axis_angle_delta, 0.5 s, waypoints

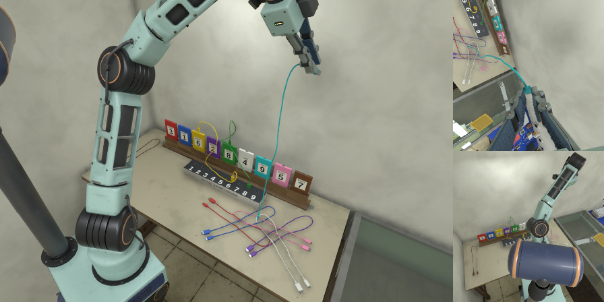R 522 -177 651, 57 -22 -79, 82 24 52, 15. Base. Camera -60 -457 865, 57 53 -62, 70 -72 3

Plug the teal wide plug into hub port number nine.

position: -0.1 0.1 0.1; rotation: 0.91 -0.21 0.35 0.4; gripper: 0.0
